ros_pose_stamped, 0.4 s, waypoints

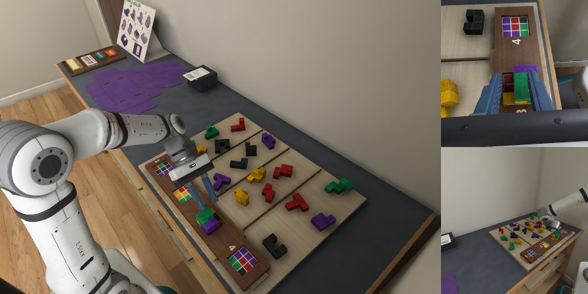R 382 -69 113, -21 -71 -68, -97 23 7, 32. Camera 88 -397 725, 54 49 -69, 62 -78 -6
pose: {position: {x: 0.3816, y: -0.0691, z: 0.1130}, orientation: {x: 0.578, y: -0.710, z: 0.225, w: 0.334}}
gripper: {position: 0.0318}

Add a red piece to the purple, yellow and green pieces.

pose: {position: {x: 0.4365, y: -0.0885, z: 0.1117}, orientation: {x: 0.740, y: -0.645, z: 0.043, w: 0.186}}
gripper: {position: 0.0658}
